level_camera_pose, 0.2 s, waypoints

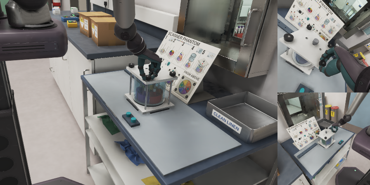R 59 360 878, 4 100 4, 84 -5 55, 18, tips 15 31 124, 25 63 125, 6 64 125, -10 40 62, -21 39 56. Base. Camera 1317, 3 44 90, 100 -6 0
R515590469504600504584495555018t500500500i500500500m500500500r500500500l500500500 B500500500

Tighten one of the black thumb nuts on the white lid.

R515590470504600504584495555003t503527489i497485495m500487494r500500497l500501498
